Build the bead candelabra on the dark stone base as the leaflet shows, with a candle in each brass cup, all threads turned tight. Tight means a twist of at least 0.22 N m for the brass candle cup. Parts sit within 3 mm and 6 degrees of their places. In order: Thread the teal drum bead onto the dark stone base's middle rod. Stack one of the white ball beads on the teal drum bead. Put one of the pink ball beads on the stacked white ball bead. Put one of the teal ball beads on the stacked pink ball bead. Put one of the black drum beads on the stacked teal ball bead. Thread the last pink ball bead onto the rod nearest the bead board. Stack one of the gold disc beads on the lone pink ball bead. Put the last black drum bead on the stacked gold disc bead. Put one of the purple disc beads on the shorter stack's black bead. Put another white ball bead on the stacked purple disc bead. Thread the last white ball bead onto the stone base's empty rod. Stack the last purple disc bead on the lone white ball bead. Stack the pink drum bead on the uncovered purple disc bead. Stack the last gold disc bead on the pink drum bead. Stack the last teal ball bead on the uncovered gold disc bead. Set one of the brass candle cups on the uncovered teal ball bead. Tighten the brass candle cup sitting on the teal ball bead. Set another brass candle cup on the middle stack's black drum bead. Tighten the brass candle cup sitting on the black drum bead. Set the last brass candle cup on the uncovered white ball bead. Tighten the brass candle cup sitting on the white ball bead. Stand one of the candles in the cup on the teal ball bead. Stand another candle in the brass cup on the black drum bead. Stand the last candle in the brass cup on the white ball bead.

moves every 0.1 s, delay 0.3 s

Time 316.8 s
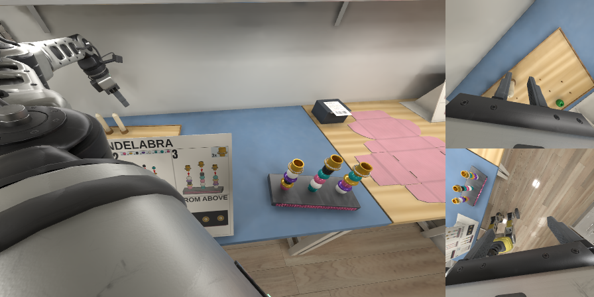C548 R613503229500600499572500430110e589476167 L401594396518597516565500424034e410531319 E544548

L485499493500492500500
L472499486500485500500
L475506488501485499500
L487513494501488499500
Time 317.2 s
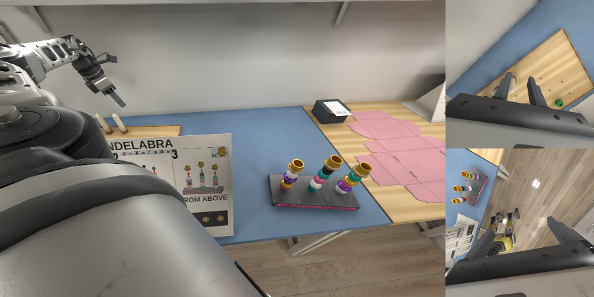C548 R613503229500600500572500430110e589476167 L400594395518597517568500426034e409531317 E544548

L495510498
L499503500500498500500
L500500500
hold
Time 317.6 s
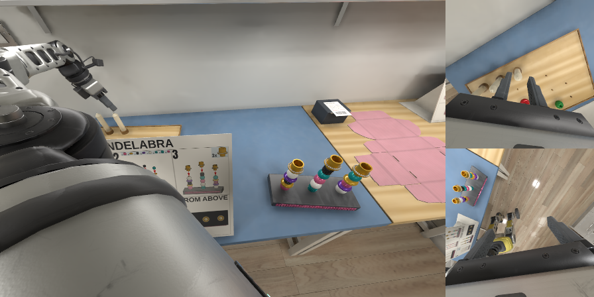C547 R613503229500600500572500430110e589476167 L390597391515597521582500442034e405530312 E544548

L500502500
L500510500
L500519500
L501523500
